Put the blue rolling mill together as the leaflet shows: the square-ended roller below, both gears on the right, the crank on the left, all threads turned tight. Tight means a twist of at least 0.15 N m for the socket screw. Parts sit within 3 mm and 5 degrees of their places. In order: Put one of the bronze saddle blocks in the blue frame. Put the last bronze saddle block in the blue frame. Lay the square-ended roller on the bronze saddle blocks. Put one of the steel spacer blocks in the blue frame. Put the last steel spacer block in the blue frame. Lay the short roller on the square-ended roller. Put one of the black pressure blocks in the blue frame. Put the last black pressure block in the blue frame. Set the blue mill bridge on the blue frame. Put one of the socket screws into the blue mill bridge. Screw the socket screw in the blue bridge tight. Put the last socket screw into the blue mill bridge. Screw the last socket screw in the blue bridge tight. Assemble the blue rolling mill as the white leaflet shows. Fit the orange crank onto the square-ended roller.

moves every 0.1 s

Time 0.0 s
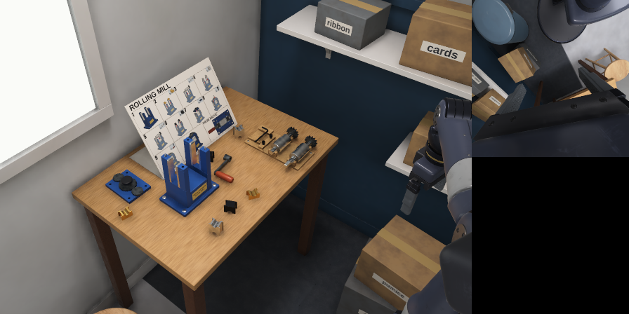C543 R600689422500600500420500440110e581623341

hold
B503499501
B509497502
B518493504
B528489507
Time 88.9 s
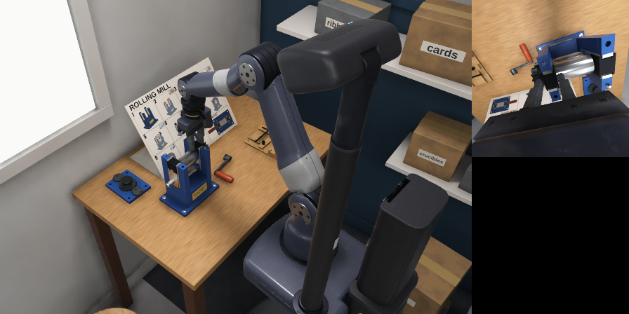C543 R462744530499600499438499422033e511638480

R501484499
R494474499500504500529
R483469499500510500500
R475470499500514500500
R471475499500517500500
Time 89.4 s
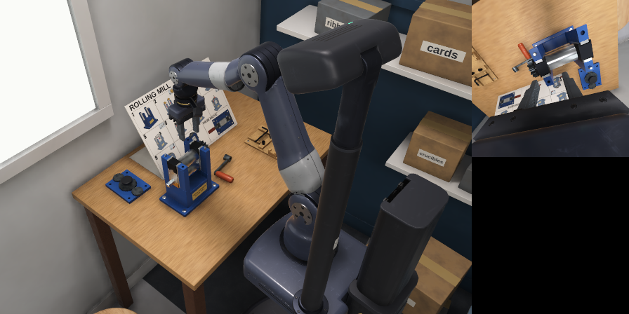C543 R455731530499600500428499431053e511637477

R469481499500518500500
R470485499500518500500
R471490499500518500500
R472496499500518500500
R474503499500518500500
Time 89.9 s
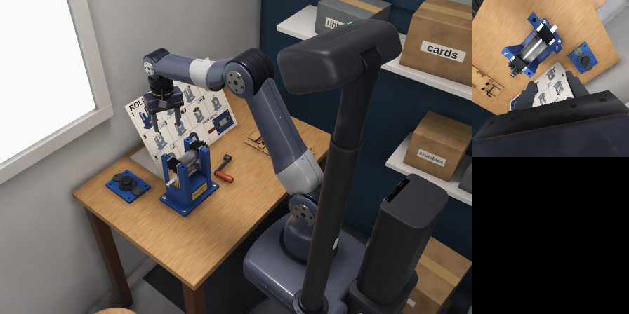C543 R438724529500600500409500459062e502643478

R475510499500518500500
R476516499500518500500
R477522499500518501500
R479526499500518501500
R480528499500517500500
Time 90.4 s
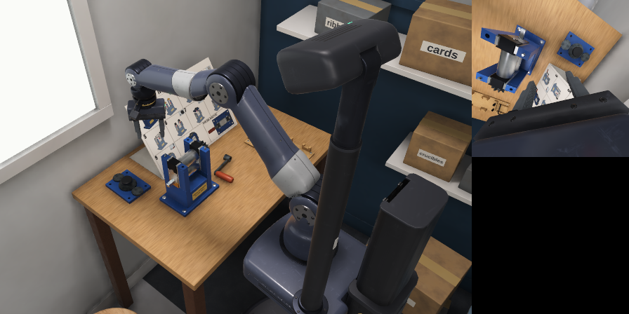C543 R425734529500600499400500493062e491653482

R480529499500517500500
R479529499501518500500
R479530499501518501500
R479530499500518501500
R479529499500518500500
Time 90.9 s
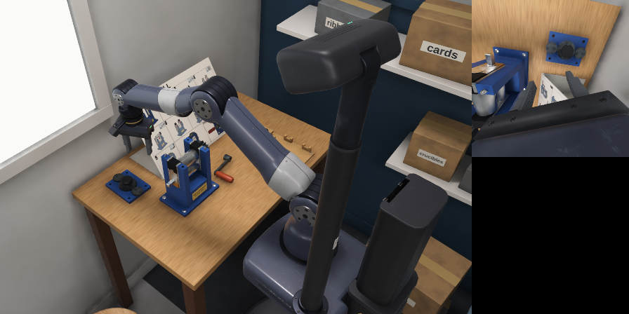C543 R413751529500600500404500527062e481667485

R479529498500518500500
R480529499501518501500
R480529499501517501500
R481528499500516500500
R484526499500513500500
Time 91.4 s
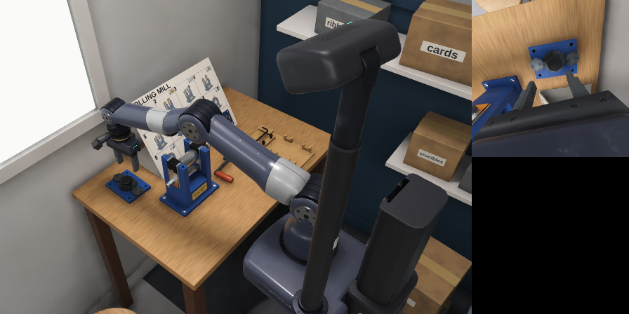C543 R401767528501600500418501557062e471686487

R489521500500509501500
R495514500500506501500
R499508500
R500503500
hold
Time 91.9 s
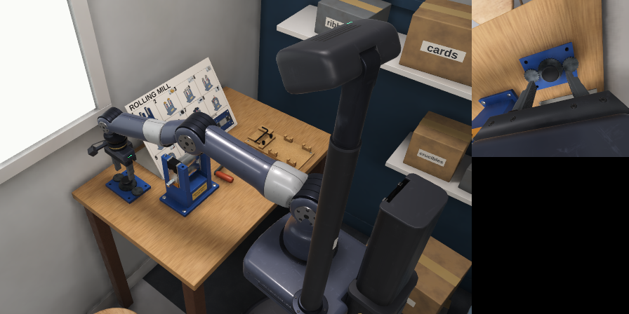C543 R398775528500600500424500565062e469695487

hold
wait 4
R501507500
R501516500
R502520499
R502518500
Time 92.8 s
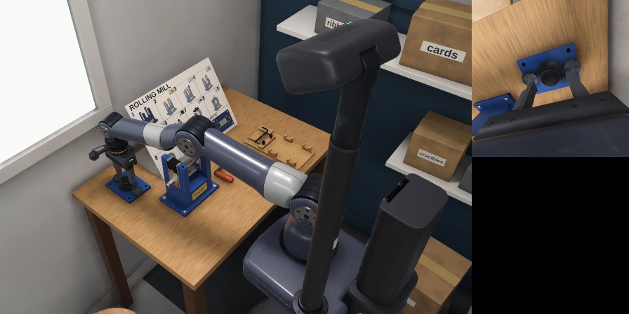C543 R398780528500600500424500564062e468699488

R501514500
R501510500
R501504500
hold
hold
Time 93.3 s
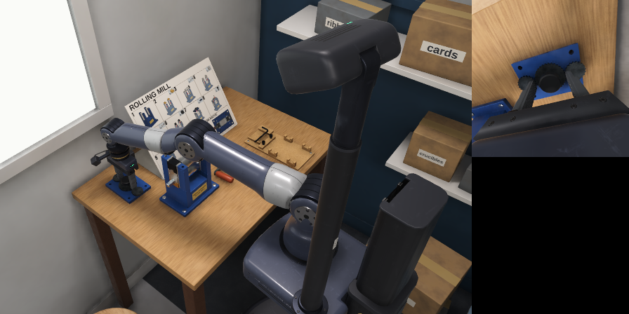C543 R398785528500600500424500564062e468702488

R501499500500500500466
hold
hold
hold
hold
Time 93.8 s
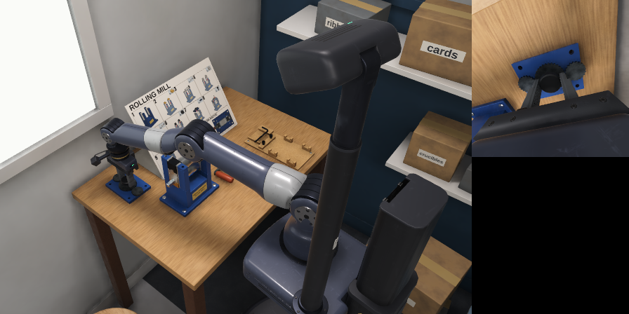C543 R398785528500600500424500564039e468702488

hold
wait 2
R501488500
R501476500500499500500
R503457500501495501500
R506442499501489501500
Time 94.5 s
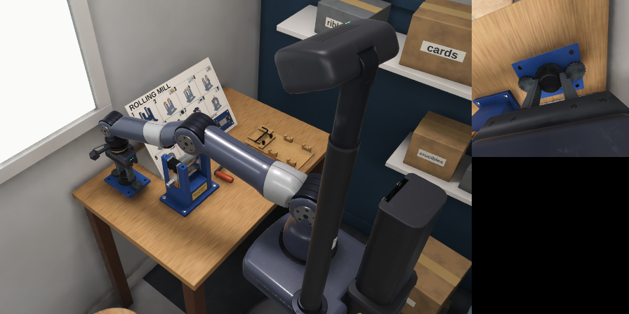C543 R398775528500600500420500560039e469695487

R509444499500485501500
R510453499500483500500
R511458499500482500500
R511456499500482500500
R512456499500482501500
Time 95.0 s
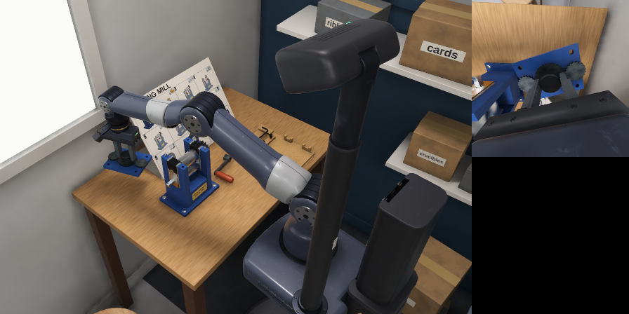C543 R403752527500600500405500531039e474677485

R511457499500482501500
R512457499500482500500
R512458499500482500500
R513460498500482500500
R515464498500482500500
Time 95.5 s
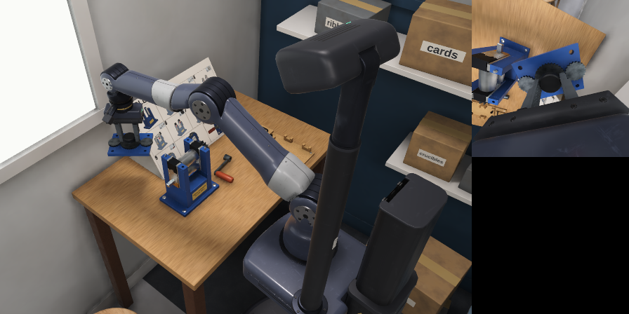C543 R410732526500600500400500496039e481664483

R519469497500482501500
R523475497500483501500
R528481496500483500500
R531486496500482500500
R535491495500482500500
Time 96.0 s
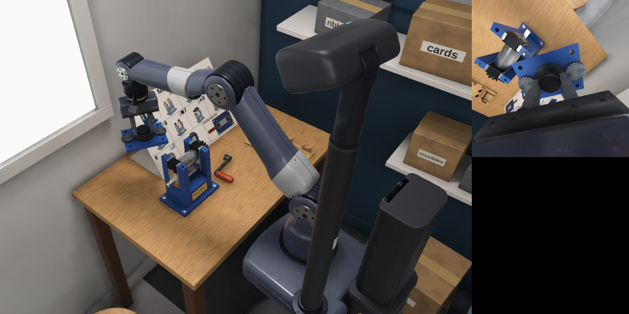C543 R423724524499600500408499462039e492650479

R538494494500482500500
R540497494500482500500
R539498495500482500500
R539498494499482499500
R538499494500483499500
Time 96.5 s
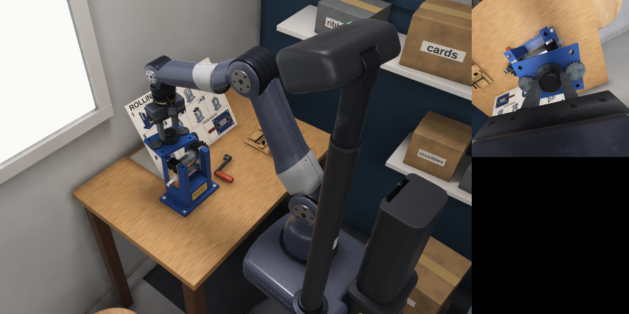C543 R444726521499600500426499432039e506638474

R533502495500486500500
R527505496500489500500
R516507498500493500500
R508506499500497500500
R503501499500499500500
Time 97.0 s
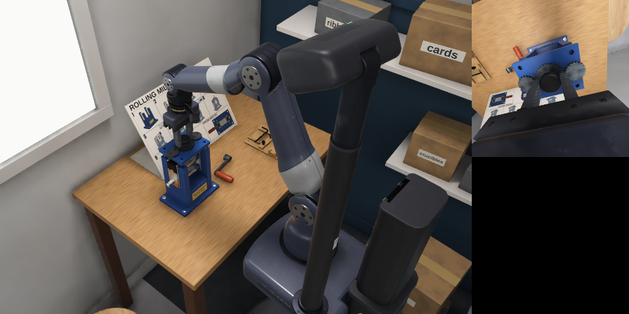C543 R454731520499600500437500422039e512634471

hold
hold
hold
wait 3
R501500500
R500506499
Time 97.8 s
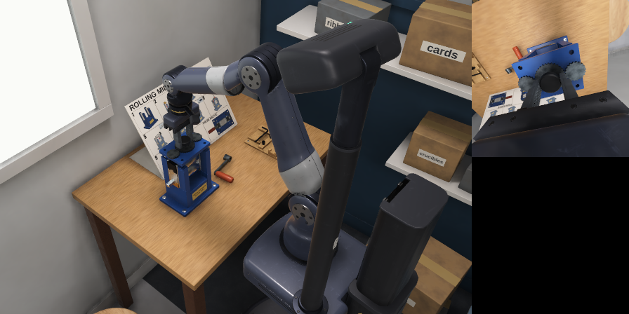C543 R454733520499600500437500422039e512635472

R501508499
R501505499
R501501500
R501497500500500500500
hold
hold
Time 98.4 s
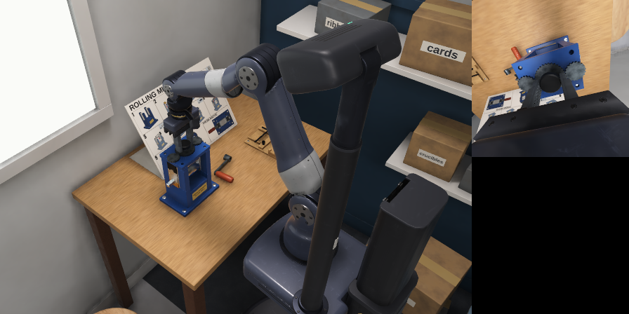C543 R453736520500600500437500422039e510636473

R501501500500500500513
hold
hold
hold
R502495499
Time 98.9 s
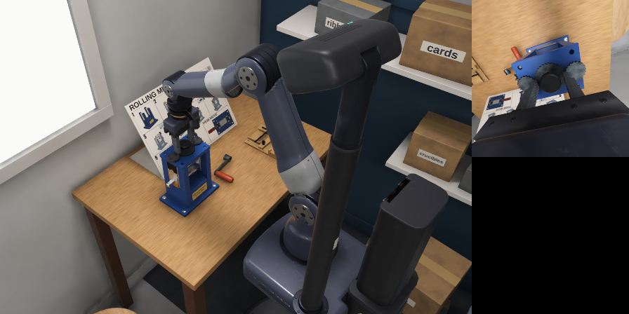C543 R453736520500600500437500422052e510636473

R502484499
R507474505500500500483
R516468514
R526477523
R534493530
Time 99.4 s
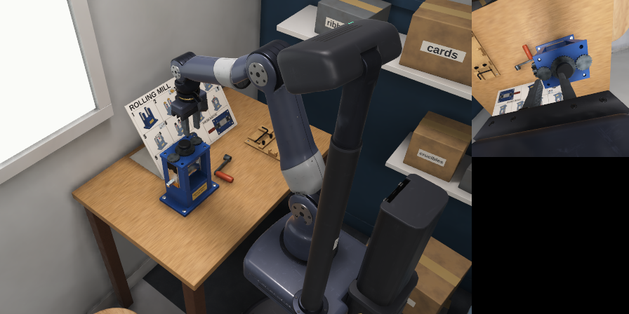C543 R462724527500600500437500422035e516633472

R536509532
R535520530
R533526529
R533528529
R533528529
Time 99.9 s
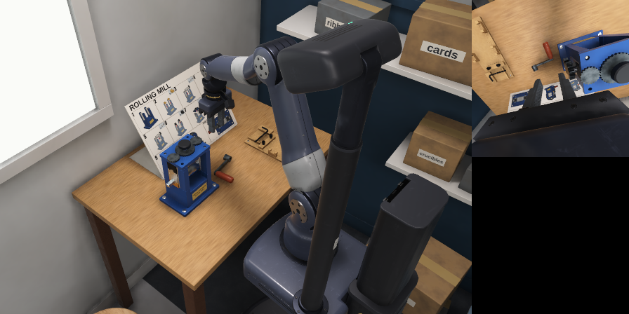C543 R480737544500600500437500422035e520636482

R533528529
R532527528
R533528528
R533528529
R532528529
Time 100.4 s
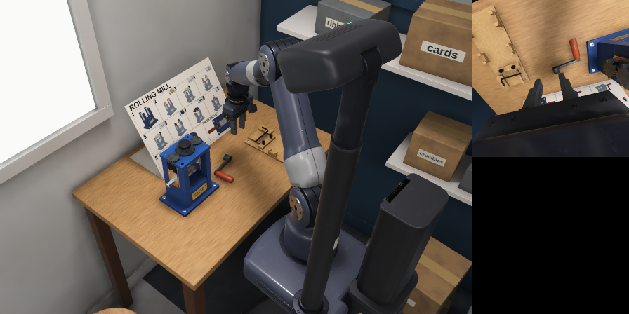C543 R498753560500600500437500422035e523643496

R532528529
R533528528
R532527528
R532528528
R528526525500500500500
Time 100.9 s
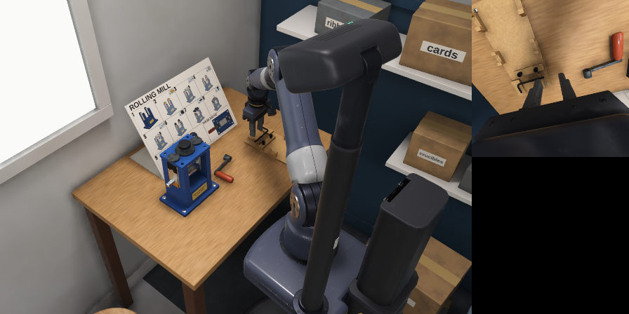C543 R515768576500600500437500422035e530656511

R523523520
R516519513
R509514507
R504508503
hold
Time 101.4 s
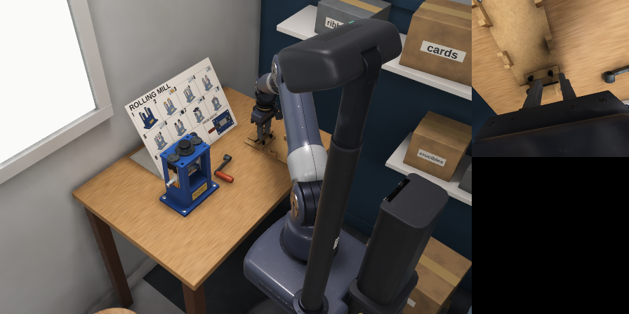C543 R521777582500600500437500422035e533664518

hold
hold
hold
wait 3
R501510498
R502519498
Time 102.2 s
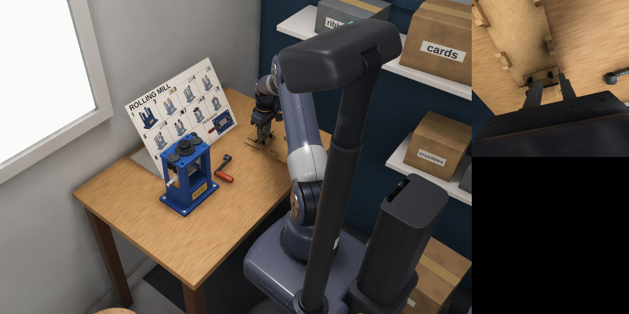C543 R521780581500600500437500422035e533665518

R501520498
R500513499
R500507499
hold
hold
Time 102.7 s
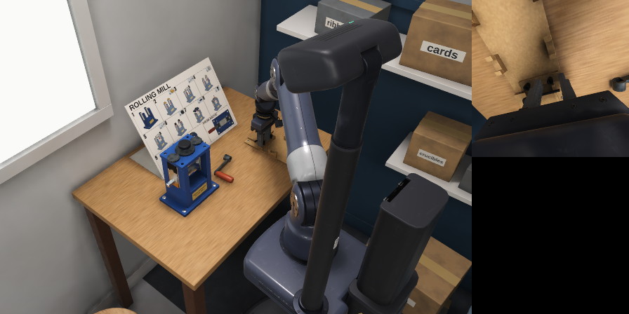C543 R521785581500600500437500422035e533669520

R501499499500500500465
hold
hold
hold
hold
